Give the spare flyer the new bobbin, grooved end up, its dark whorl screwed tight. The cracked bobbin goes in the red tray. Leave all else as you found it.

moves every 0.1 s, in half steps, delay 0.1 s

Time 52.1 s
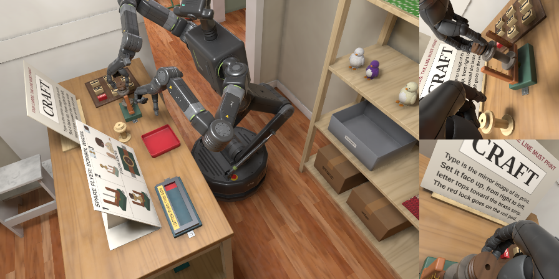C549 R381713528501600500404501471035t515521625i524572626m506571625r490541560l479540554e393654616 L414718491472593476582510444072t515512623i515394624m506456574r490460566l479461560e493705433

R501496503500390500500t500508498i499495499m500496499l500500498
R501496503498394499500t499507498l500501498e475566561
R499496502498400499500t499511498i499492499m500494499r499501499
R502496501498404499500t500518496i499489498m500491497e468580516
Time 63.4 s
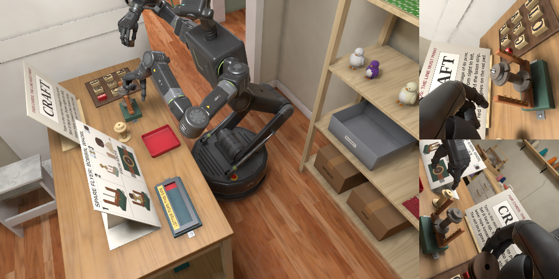C549 R384697582472594480465471411036t515521624i524573625m506571625r490543556l478542551e417698679 L398709509475592471584505445053t515500624i515407626m506456574r490460566l478461560e464694448

R430576476497506501500 L434482573494498498500
R433572479497506501500 L439490571494498500500
R447556482t501520495m500492498 L451496556496498500500
R463540486499502502500 L466498540496498500500e467484547
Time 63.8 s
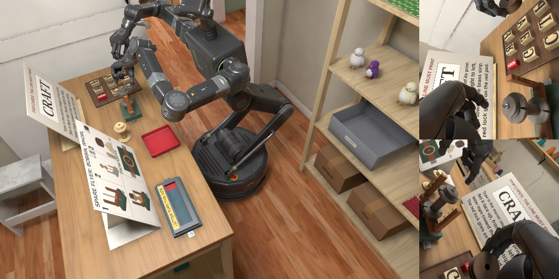C549 R369713578471594480461469413036t515521624i524573625m506571625r490543556l478542551e416699678 L385706524478591466584500446053t515500624i515407626m506456574r490460566l478461560e450689464

R480518490499502502500 L484498520e484488526
L497498507e494494511
Le500500500
hold
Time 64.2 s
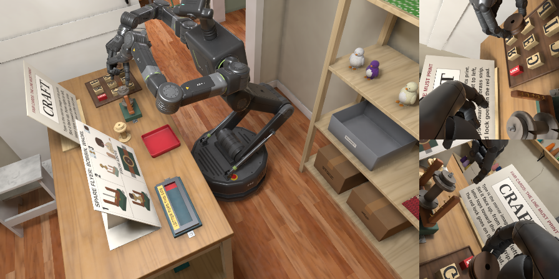C549 R365717576470593480461469414036t514521624i524573625m506571625r490543556l478542551e415699677 L381707528478591464585500447053t515500624i515407626m506456574r490460566l478461560e448687467

Rt502519496
hold
R503498499
R503496497t502518496
R504496495
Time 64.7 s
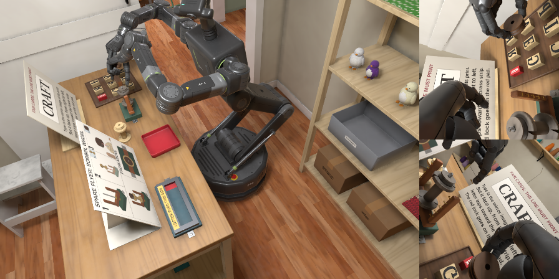C549 R365717576470593480461469414036t514521624i524573625m506571625r490543556l478542551e415699677 L381707528478591465585500447053t515500624i515407626m506456574r490460566l478461560e448687467

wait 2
R504496500
hold
L503502499t500497500i500502500
L503520499t500493501i500505501m500500499
